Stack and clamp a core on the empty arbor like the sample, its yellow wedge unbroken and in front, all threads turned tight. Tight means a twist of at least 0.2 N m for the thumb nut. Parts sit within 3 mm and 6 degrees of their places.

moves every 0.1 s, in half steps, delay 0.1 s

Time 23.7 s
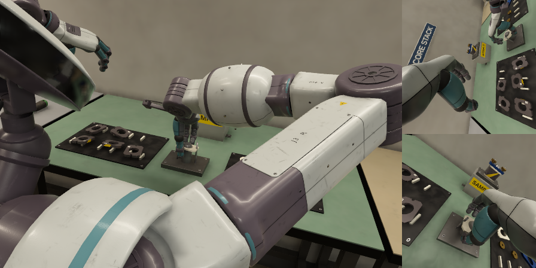C526 R495618478502600507526493596065t520516653i534601655m509600654e577536380 L415563493491582557409516463068t522486653i530398655m506398655e314597441

hold
Rt501500500
R499500498
R500500497498500501500
R502498499496500501500
R507494499490500503500
R512492498484500505500
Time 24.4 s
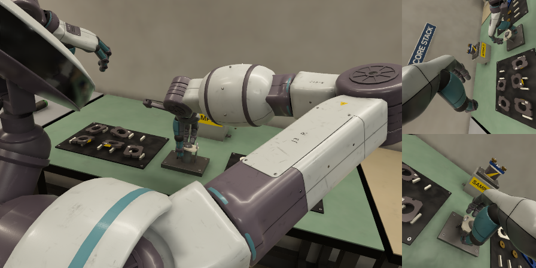C526 R495617478502600505526495597065t521515653i534601655m509601654e577536380 L415563493491582557409516463068t522486653i530398655m506398655e314597441

R514492499481500505500
R514492499482500506500
R507494499488500504500
hold
hold
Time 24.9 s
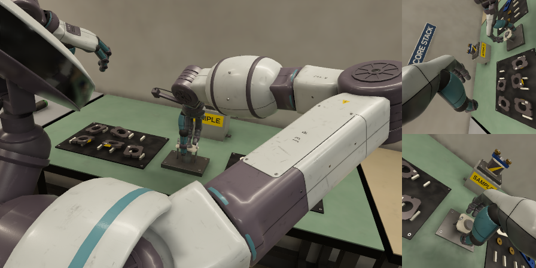C526 R498616477497600491526509596066t521514653i534601655m509601654e577535379 L415563493491582557409516463068t522486653i530398655m506398655e314597441

hold
Rt500501500
hold
Rt500502500
hold
Rt500501500i500499500m500499500
R500500497i500496500m500496500
R499502496498500501500i500495500m500495500
Ri500495500m500495500
Ri500495500m500495500
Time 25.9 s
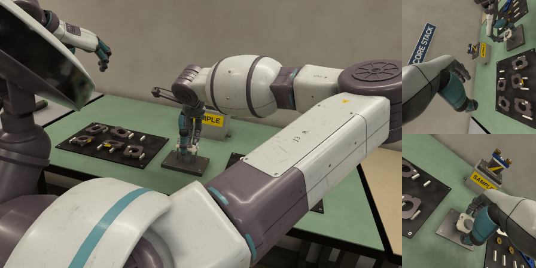C526 R498616477497600491526510596062t521515653i534598655m509597654e577535379 L415563493491582557409516463068t522486653i530398655m506398655e314597441

Rt500503500i500499500m500499500
Rt500512499i499495499m500496499
Rt500502500i500498500m500498500
R502500499t500505500i500497500m500498500
R502498499502500499500t501514499i500494499m500494499
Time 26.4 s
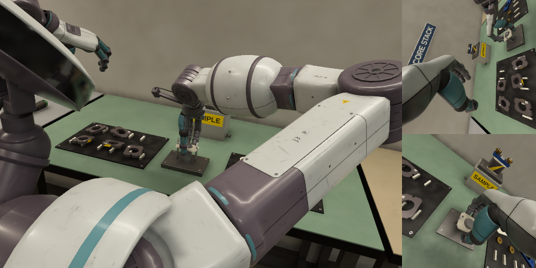C526 R498616476497599490525510596054t521519653i533592654m509592654e577535379 L415563493491582557409516463068t522486653i530398655m506398655e314597441

R499498498506500498500t502524496i499489498m500490497
R499496498509500498500t501522496i499490498
R499494498510500497500i499489498m499489497
R500494500512500496500t501518498i499490499m499490498
R499496498512500496500t501515498i499491499m499492498
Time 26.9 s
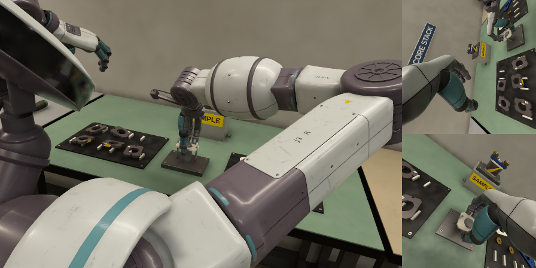C526 R498615476499600496526505597050t522521653i534591654m509591654e578534378 L415563493491582557409516463068t522486653i530398655m506398655e314597441

R499496498510500497500t501514499i499492499m500493499
R500496497509500498500t501512499i499494499m500494499e506508495
R500498497509500498500t500511499i500495499m500495499
Rt500509499m500496499
Rt500508499i500496499
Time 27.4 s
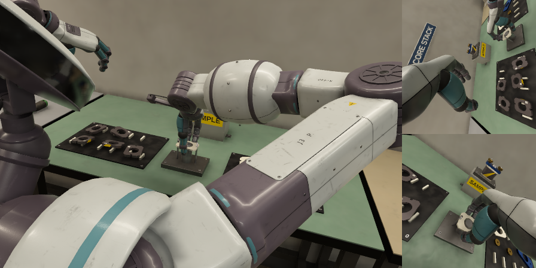C526 R498614476501600505526495596051t521520653i533591655m509591655e579535376 L415563493491582557409516463068t522486653i530398655m506398655e314597441

R500498500502500499500
hold
Rt501509499
Rt501511499
Ri499495500m500495499
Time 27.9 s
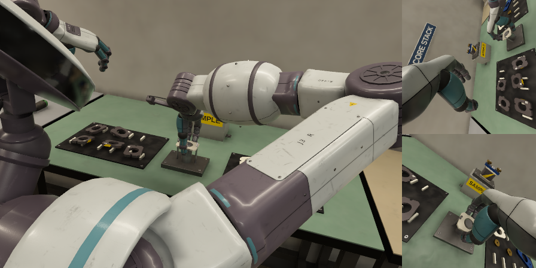C526 R498614476502600507526493596052t521519653i534591654m509591655e579535376 L415563493491582557409516463068t522486653i530398655m506398655e314597441

hold
Ri499495499
Rt500509499
Ri500496499m500496499
R497502500502500496500
